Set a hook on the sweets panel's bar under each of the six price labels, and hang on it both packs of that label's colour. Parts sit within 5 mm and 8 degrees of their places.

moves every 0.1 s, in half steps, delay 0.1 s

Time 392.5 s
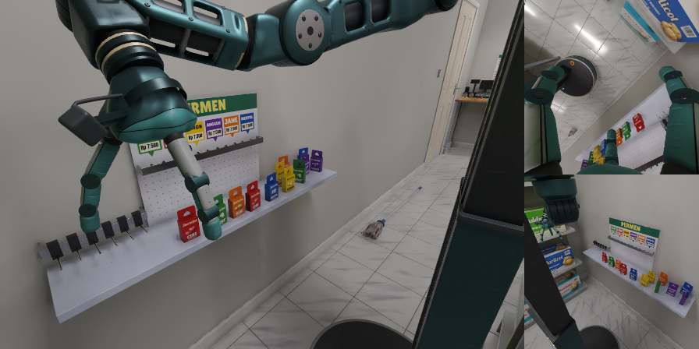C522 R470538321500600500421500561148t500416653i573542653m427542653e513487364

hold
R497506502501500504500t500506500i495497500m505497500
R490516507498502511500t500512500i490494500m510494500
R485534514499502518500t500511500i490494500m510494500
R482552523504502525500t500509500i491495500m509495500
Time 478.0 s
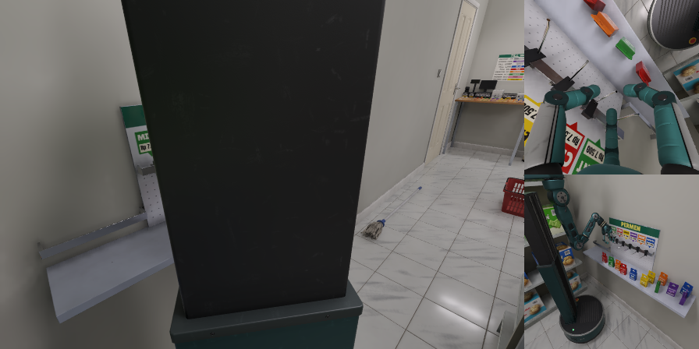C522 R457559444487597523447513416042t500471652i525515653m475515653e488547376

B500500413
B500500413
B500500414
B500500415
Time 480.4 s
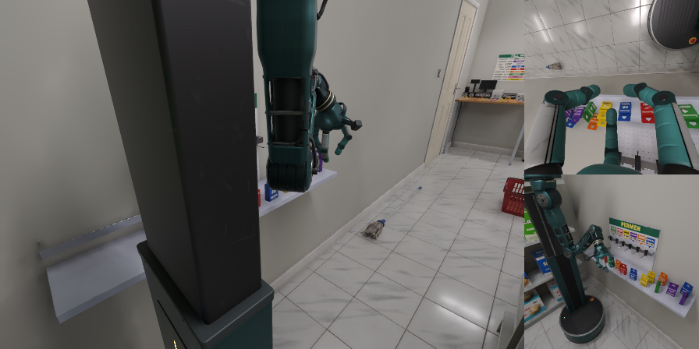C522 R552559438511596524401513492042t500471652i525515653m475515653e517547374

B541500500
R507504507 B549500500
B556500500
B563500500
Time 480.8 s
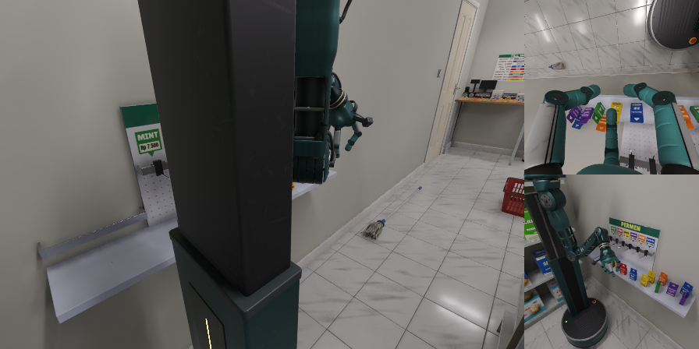C522 R566559451511596524401513492042t500471652i525515653m475515653e532547387

B566500500
B568500500
B569500500
B568500500
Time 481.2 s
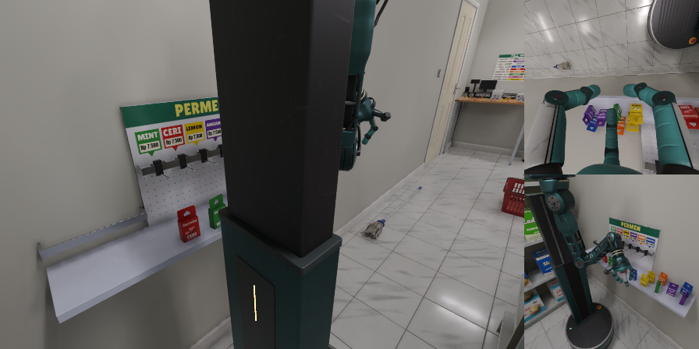C522 R587559470511597524401513492042t500471652i525515653m475515653e554547407

B564500500
B560500500
B554500500
B546500501
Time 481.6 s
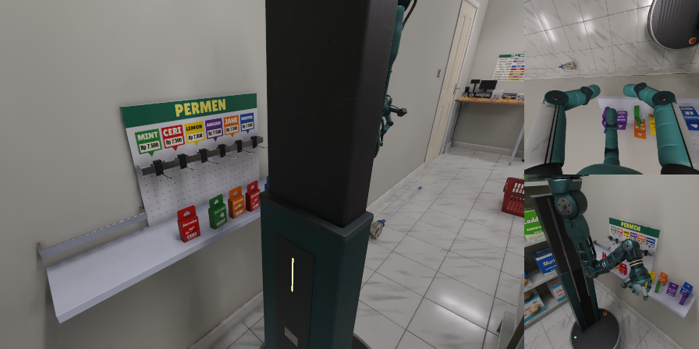C522 R608560488510597524401513492042t500471652i525515653m475515653e573547424

B538500501
B528500500
B518500500
hold
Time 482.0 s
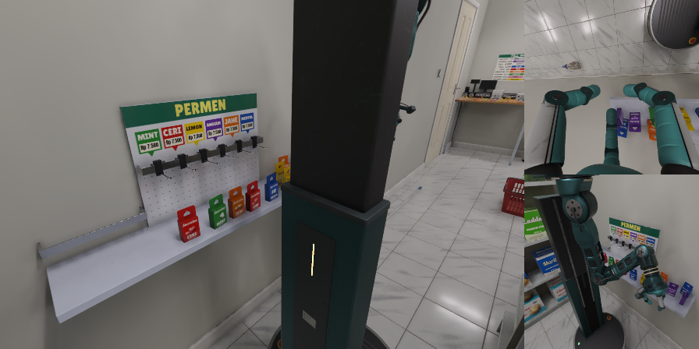C522 R619560498510597524401512492042t500471652i525515653m475515653e583547432

B501500505
B499500513
B500500523
R500500503 B500500532
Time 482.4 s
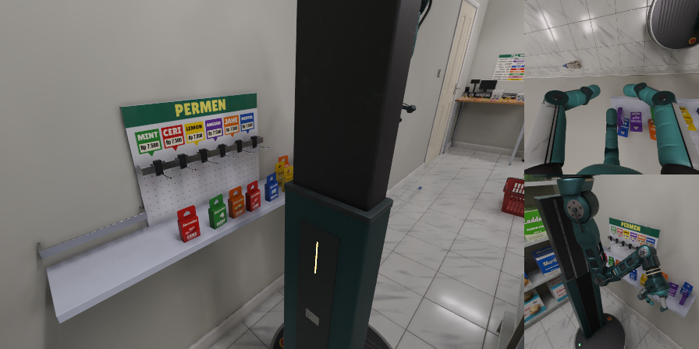C522 R617559499510596524401513490042t500471652i525515653m475515653e582547433

B500500541
R500500503 B500500549
R497500500 B500500557
B500500564
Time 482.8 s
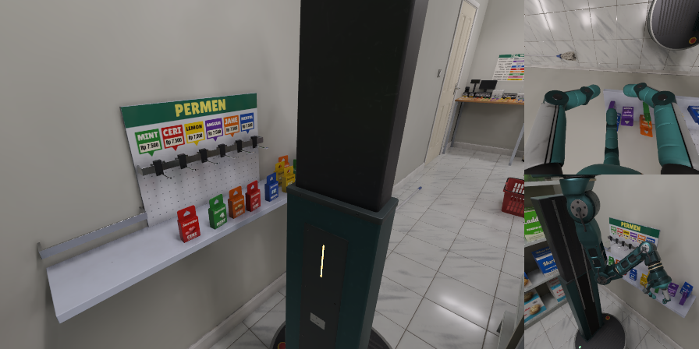C522 R605559505507597525403513477042t500471652i525515653m475515653e578547435

B500500569
B500500573
B500500578
R500500500 B500500580
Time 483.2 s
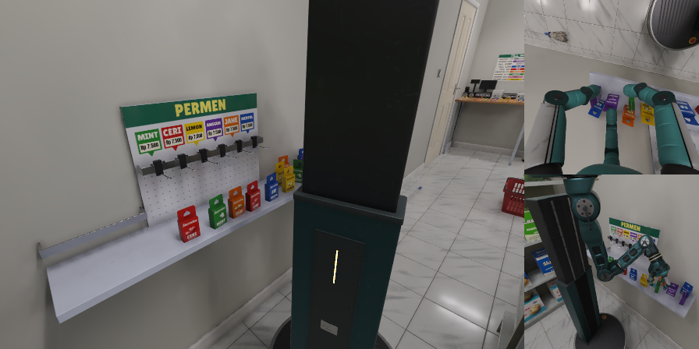C522 R583559511501597526410513458042t500471652i525515653m475515653e572547437

B500500583
B500500583
B500500583
B500500581
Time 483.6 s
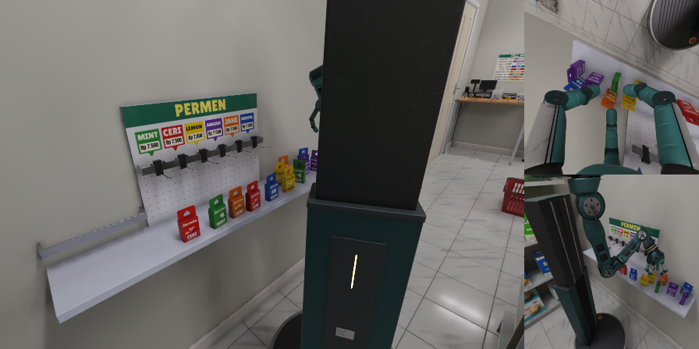C522 R557559513495597526423513437042t500471652i525515653m475515653e565547438

R500500500 B500500579
B500500575
B500500570
B500500564
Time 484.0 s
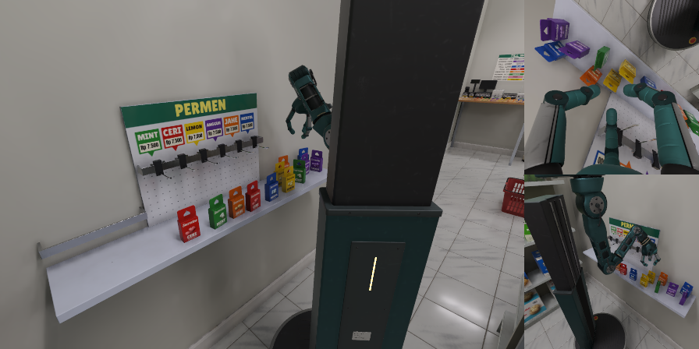C522 R534559508489597524440513421042t500471652i525515653m475515653e558547437

B500500557
B500500550
R502500502 B500500542
B500500533
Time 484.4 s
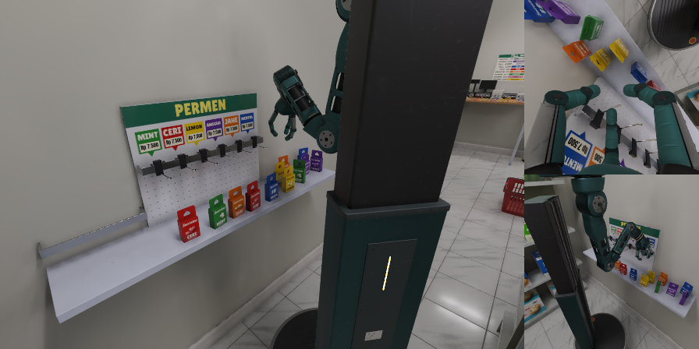C522 R518559502486597522453513412042t500471652i525515653m475515653e553547436

R502500500 B500500524
B500500515
R502500500
hold
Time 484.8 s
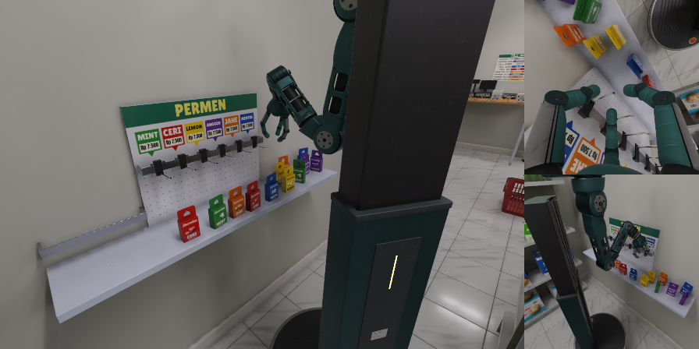C522 R512559498484597521459513410042t500471652i525515653m475515653e552547435

hold
hold
hold
hold
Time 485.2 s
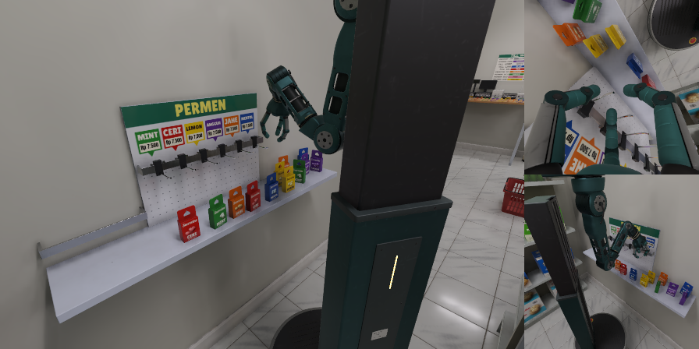C522 R512559499484597521459513410042t500471652i525515653m475515653e552547435

E510500
E535502
E565503
E585504
E583504
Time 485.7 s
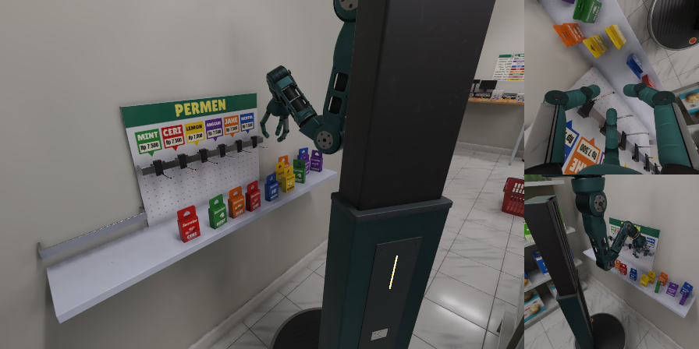C522 R512559499484597521459513410042t500471652i525515653m475515653e552547435

E560503
hold
hold
hold
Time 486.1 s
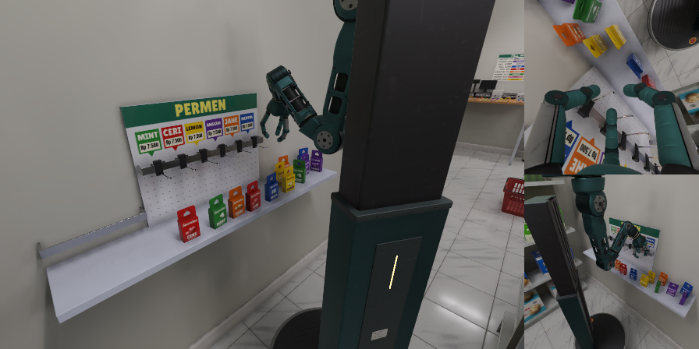C522 R512559499484597521459513410042t500471652i525515653m475515653e552547435

hold
hold
hold
R494490485i498499500m502499500
R486482465498498499500t500504501i495497500m504497500
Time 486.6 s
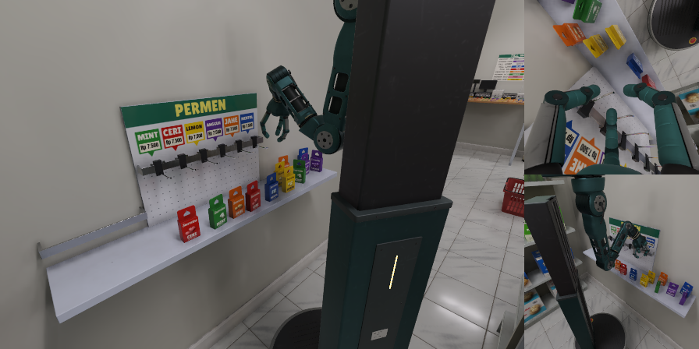C522 R512559498484597521459513410041t500471652i525515653m475514653e552547435

R475488436498494499500
R467502418497494498500t500504500i495497500m504497500
R454524405497492498500t500501499i498499499m501499499
R441542405495490496500t500505498i494497497m506497498
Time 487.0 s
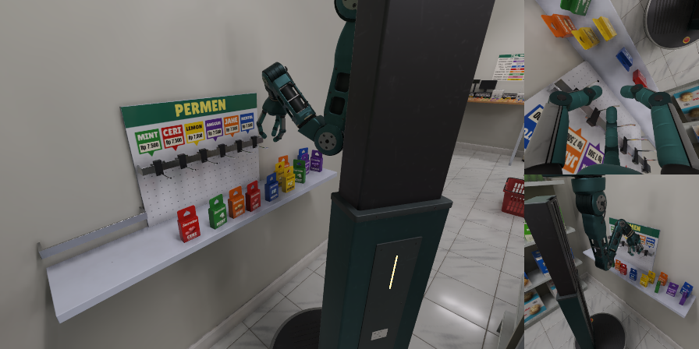C522 R506558484485597519462512408032t500475653i520512653m479512653e553547431

R430560417495490496500t500502500i499499500m502499500
R421570433494490498500t500502500i497498499m503498499
R414580448494490498500t500505498i492496497m507496497
R414584461494490498500t500501501i501500501m500500501
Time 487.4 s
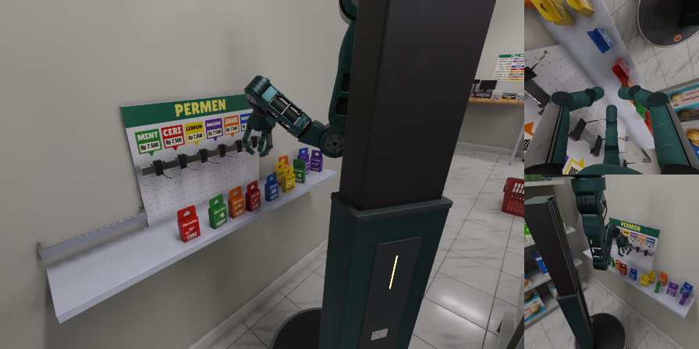C522 R491571467486598516470511405025t500478652i517510652m482510651e550547429

R427582470494490498500t500502500i498499500m502499500
R441574475496492499500t500498501i505503502m496502502
R460558483497496500500t500499501i503502501
R476540489
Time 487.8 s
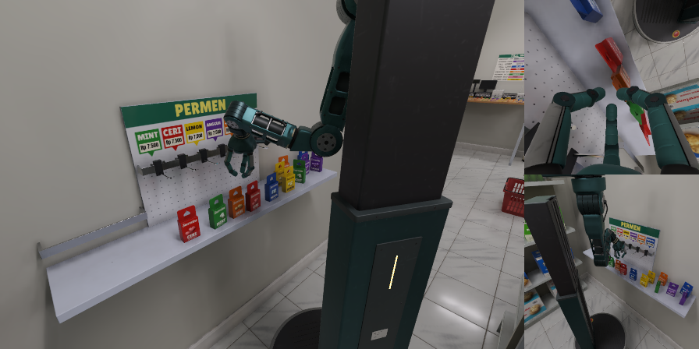C522 R476589461488598512476509403023t500479652i517510652m483510652e543546429

R491520496499498502500
R497506498
R500500500
R500500500500500500500
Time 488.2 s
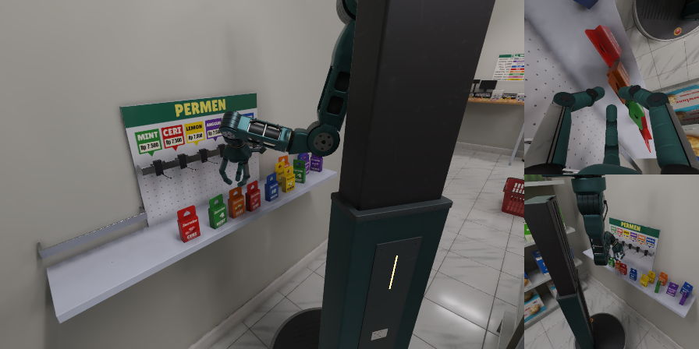C522 R475591460487598512477509403025t500479653i518510652m482510652e543545429

R500502500t500504499i498499500m502499500
R499518502500498500500t500506499i496498500m503498500
R499532502498496499500t500506500
R502530501t500504500i496498500m504498500
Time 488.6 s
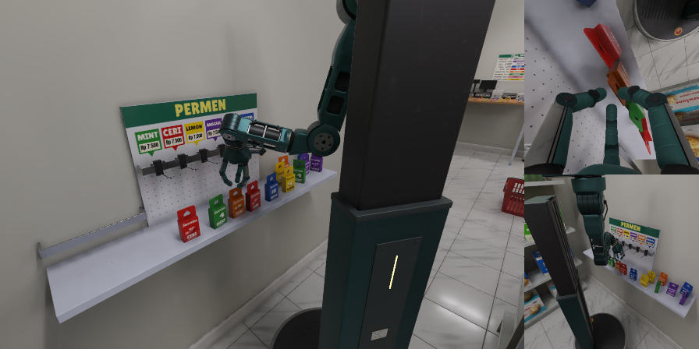C522 R474595460487599511478508403018t500484652i516509652m484509652e543546429

R500518500t500504500i496498500m504498500
R500510500t500505500i496498500
Ri496498500m504498500
Rt500504500i496498500m504498500
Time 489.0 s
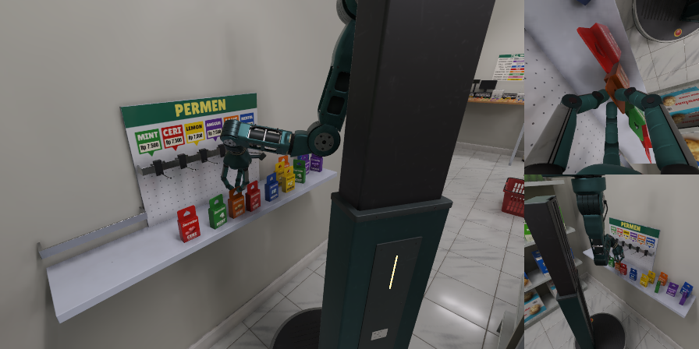C522 R474597460487599511478508403009t500489652i512507652m488507652e543546429

Rt500505500i496497500m504498500
Rt500503500i499500500m504498500
Rt500500499m504498500
Rt500499499i500500499m504497500
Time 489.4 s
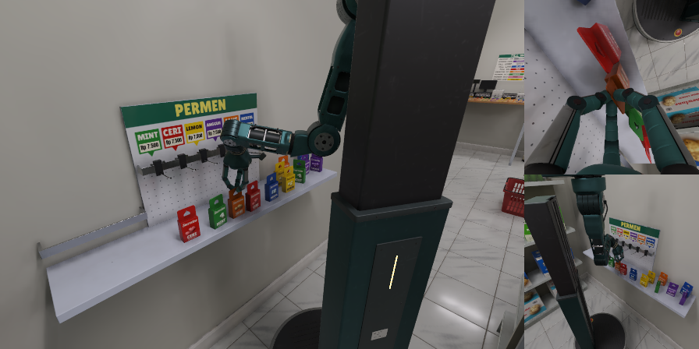C522 R474597460487599511478508403004t500491653i511506653m491505653e543546429

Rt500501500i498499499
Rt500505498i493496497m504498497
Rt500507498i492495496m505497496
hold
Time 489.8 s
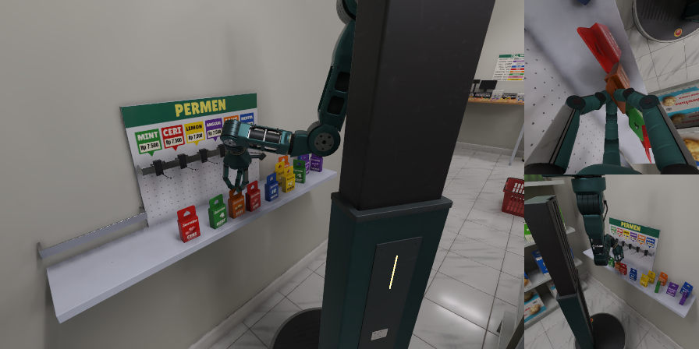C522 R474597460487599511478508403002t500492652i510506653m493504652e543546429

hold
hold
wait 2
R500480500
R500454500
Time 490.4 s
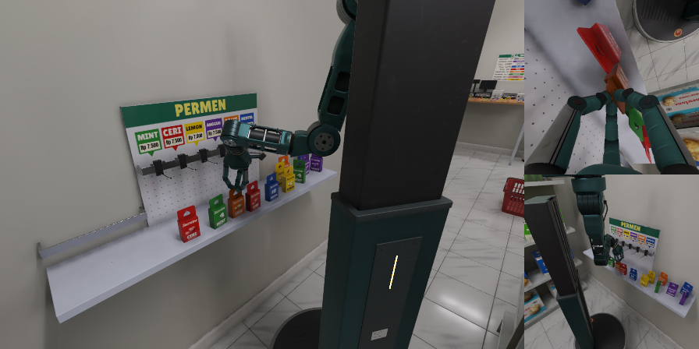C522 R475596460488599511478508403002t500493653i510506653m493504652e543546429

R499426502
R499408502
R500404500501500498500
R503410502
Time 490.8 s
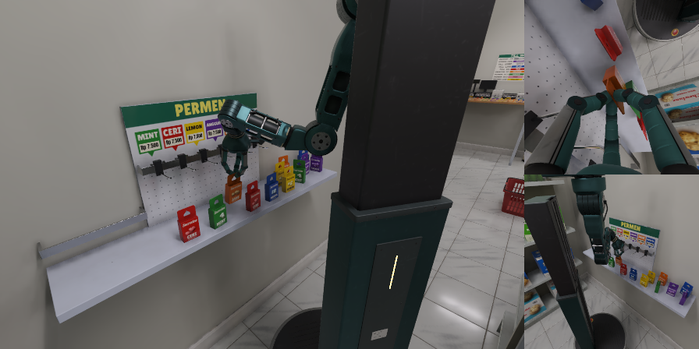C522 R475576460487599512478509403001t500493653i510506653m493504652e540545430

R515428514
R534448528497500498500
R559466552494504495500
R574482571493506492500
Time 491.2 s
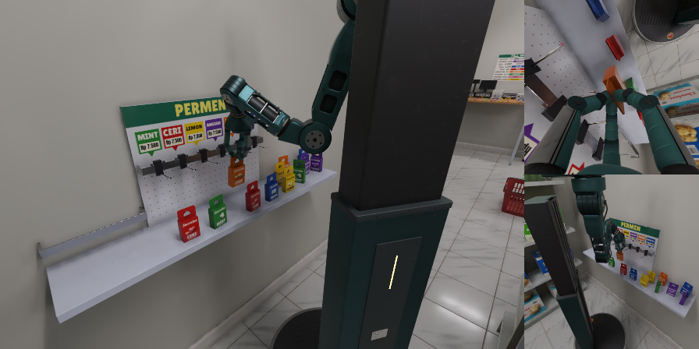C522 R481566466489599510478507403001t500493653i510506653m493504652e539544432

R571498579492508491500
R555508577493508490500
R531510561496506492500
R510510543496504495500
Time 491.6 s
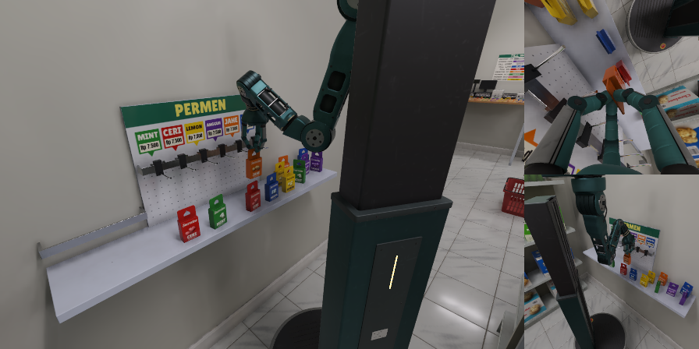C522 R494567483496600504473503404001t500493653i510506653m493504652e541545437

R500506523
hold
hold
hold
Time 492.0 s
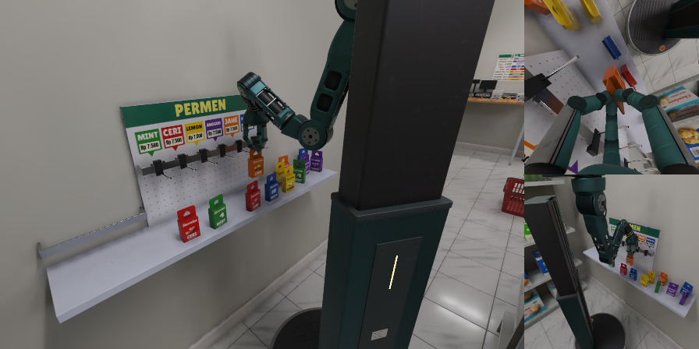C522 R494567485497600503472502404001t500493653i510506653m493504652e540544438

hold
R492500507501500498500
R484502515502498497500
R478504519
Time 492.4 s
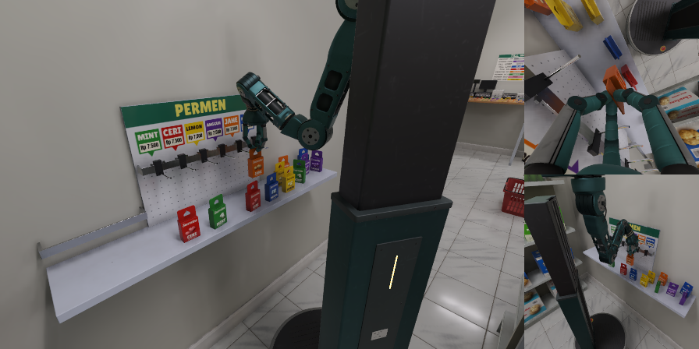C522 R492568486498600504473503404001t500493653i510506653m493504652e539544439

R480504520501498498500
R479504522
R478504523503500502500
R476504525505500506500
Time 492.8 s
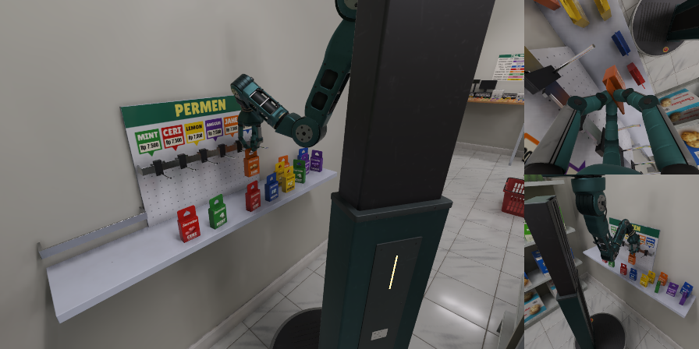C522 R487569491497600506473505404001t500493653i510506653m493504652e535542442

R478504526507500508500
R478504526508500506500
R479506522506500505500
R488506513
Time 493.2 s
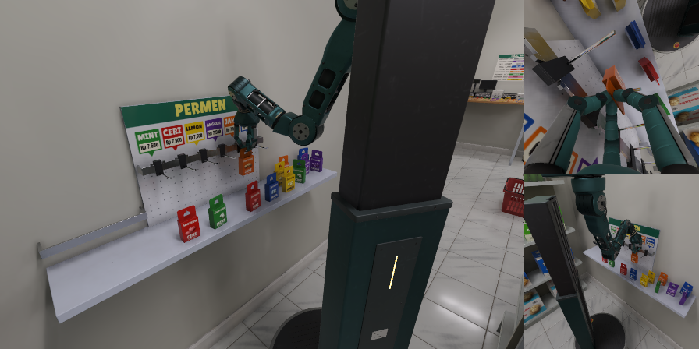C522 R482570496494599510473508404001t500493653i510506653m493504652e533541443

R496504505
hold
hold
R501500498
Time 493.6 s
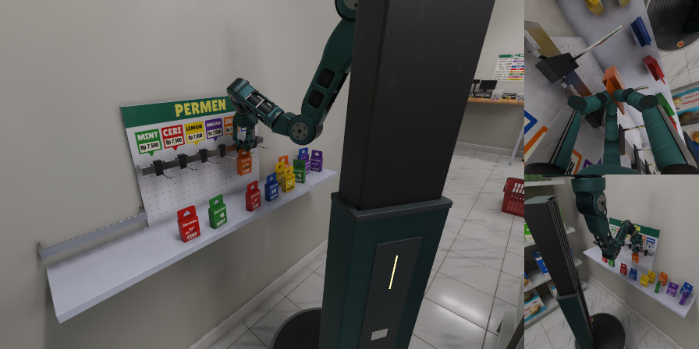C522 R482570497493599510473508404001t500493653i510506653m493504652e533541443

hold
hold
R501500498
hold
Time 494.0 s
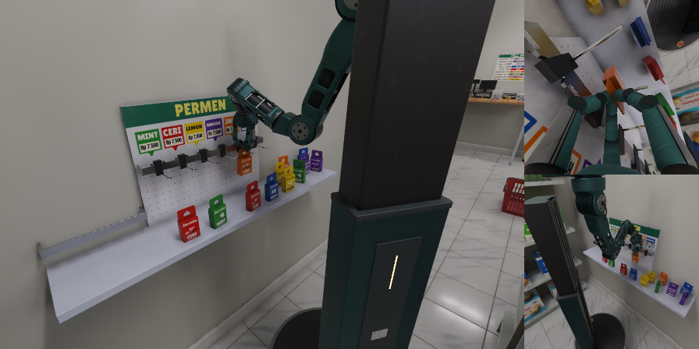C522 R482570496493599510473508404001t500493653i510506653m493504652e533541443

hold
hold
Rt500502499i496498499m503498499
Rt500499500i499500500m501500500
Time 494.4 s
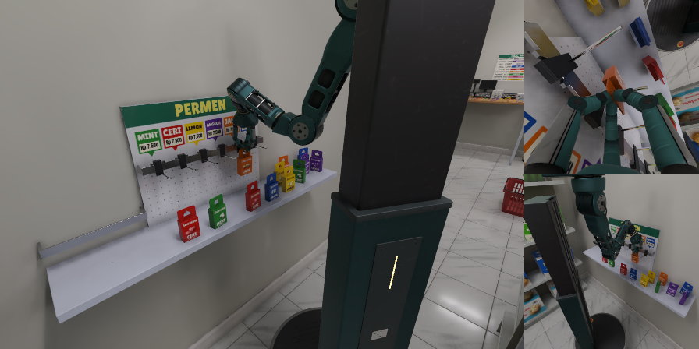C522 R482570496493599510473508404002t500493653i510506653m493504652e533541443

Ri501500500m499501500
Rt500498500i501501500m498501500
Rt500498500i502501500m497501500
Rt500497500i502501499m497502500
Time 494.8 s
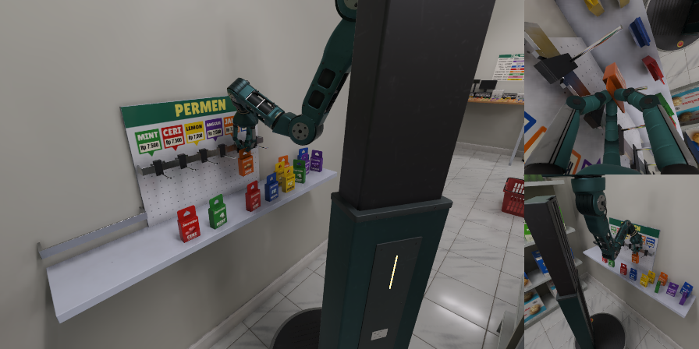C522 R482570496493599510473508404007t500490653i512507653m491505653e533541443

Rt500491500i508504499m493504500
Rt500489500i509505499m491505500
hold
Ri504502500
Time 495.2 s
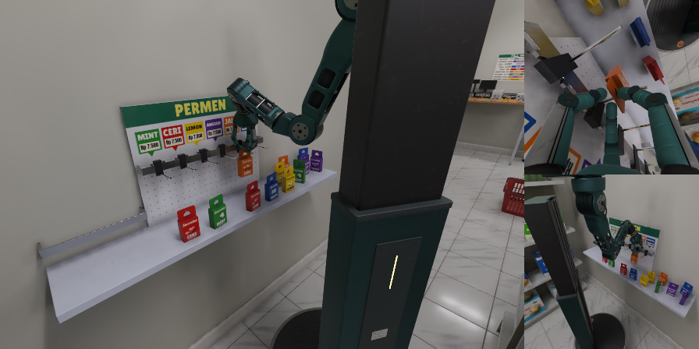C522 R482570496493599510473508404026t500479653i520512652m483510652e533541443

hold
hold
R501492498
R502476497
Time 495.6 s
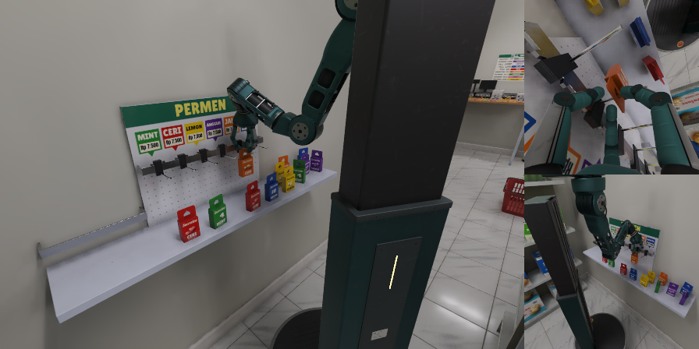C522 R482570496493599510473508404028t500479653i521512652m482511653e533541443

R507466490i499500500
R518464483i498499500
R536470472500498503500
R559480459
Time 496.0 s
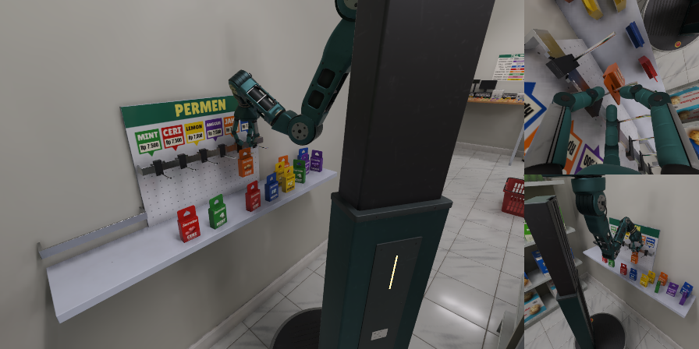C522 R488562492492599511474508404027t500479653i519511652m482511653e535542442

R577500455500496503500
R584526461502496501500
R578558479502496501500
R564584501500496503500
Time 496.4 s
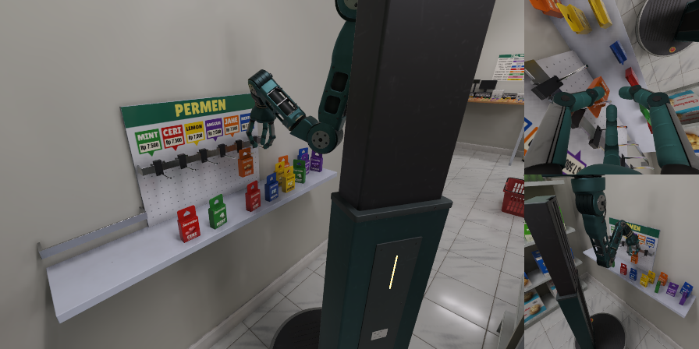C522 R503568485490599512476509403026t500479653i519511652m482511653e552547432

R544596518500496503500
R522594527502496504500
R505578526
R500558517502498501500
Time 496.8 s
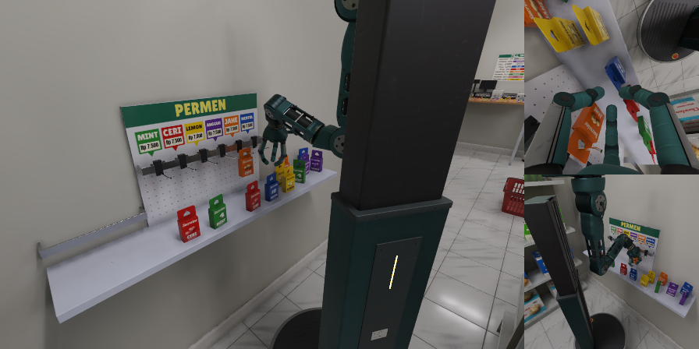C522 R509587490488599511479509403026t500479653i519511652m482511653e562547426

R498534509
R499514502
R500502500
hold
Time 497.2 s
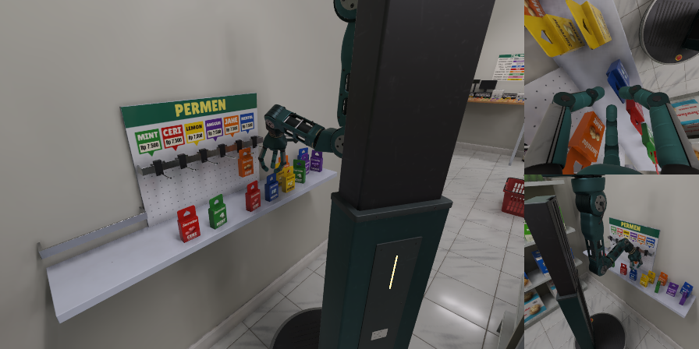C522 R508591491487598512479509403026t500479653i519511652m482511653e563547426

hold
hold
R499500502
hold
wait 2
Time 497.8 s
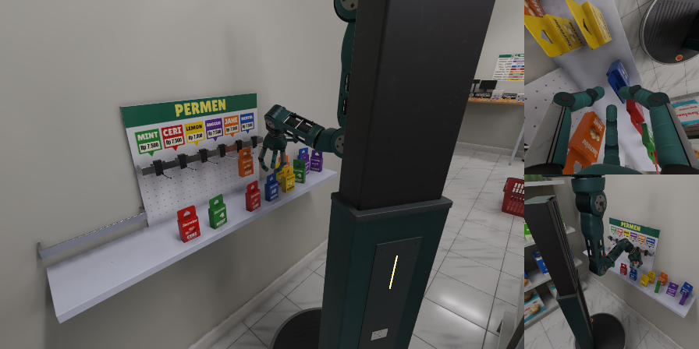C522 R508591491487598512479509403026t500479653i519511652m482511653e562547426

R500518503500498500500t500506499i496498500m505497500
R500534503
R502530501499498502500t500506500i496498500
R502518501t500504500i496498500m505497500
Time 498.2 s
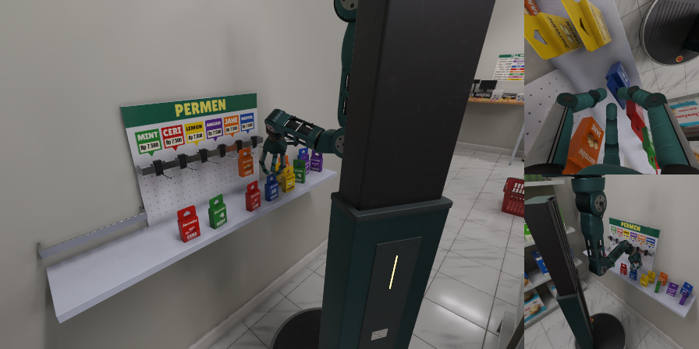C522 R508596491487598511480509402017t500484652i515509652m486508653e563547425

R500510500t500504500i496498500m505497500
Rt500505500i496498500m505497500
Rt500505500i496498500m505497500
Rt500505500i496498500m505497500
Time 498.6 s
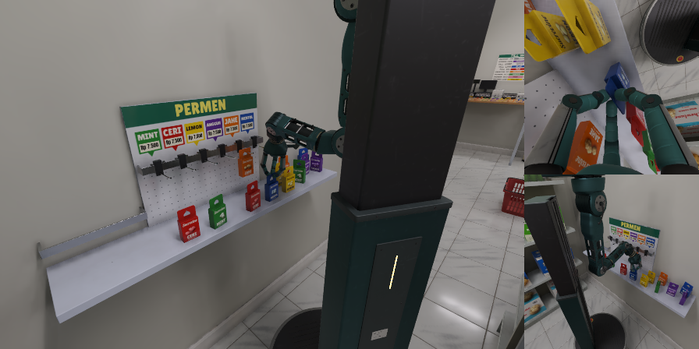C522 R509598491487598511481508402006t500490653i511507653m491505653e563547425

Rt500505500i496497500m505497500
Rt500502500i498499499m502499499
Rt500503498i494497497m506497496
Rt500504497i494496496m507496495
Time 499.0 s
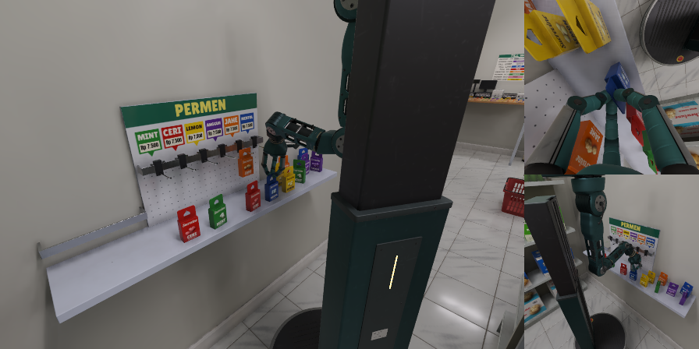C522 R509597491487598511481508402003t500492653i511506653m493504653e563547425

Rt500506497i492495496m508495496
hold
hold
R500480500
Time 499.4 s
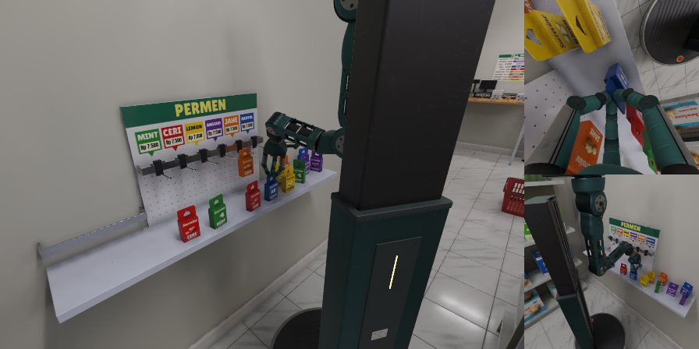C522 R508597491487598511481508402001t500492653i510506653m494504653e563547425

R500460500
R499436502
R502420501500502497500
R503408502493506492500
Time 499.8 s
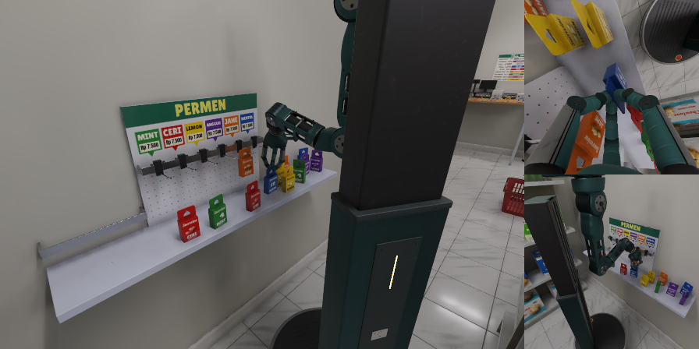C522 R509585491487598511480509402001t500492653i510506653m494504653e561547427

R502406507487510488500
R501422518486510485500
R498446529486508485500
R496472535488506489500
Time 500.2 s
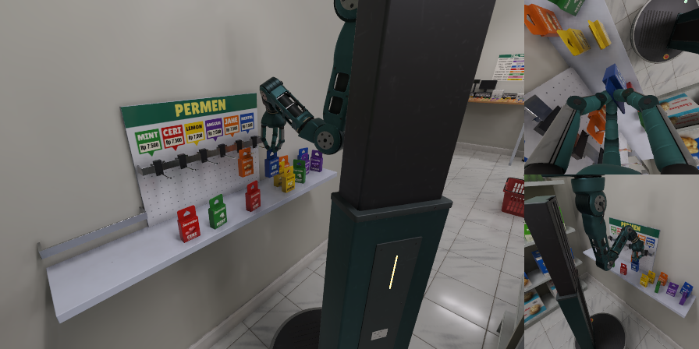C522 R509568495498600502474502404001t500492653i510506653m494504653e549546438

R495488534492506494500
R500498520
R501498506
hold
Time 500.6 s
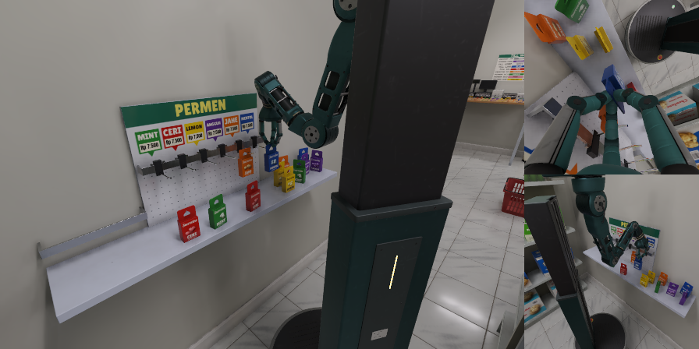C522 R509567499499600500472500404001t500492653i510506653m494504653e544544443

hold
R493500510503500502500
R486502519505500506500
R483504522
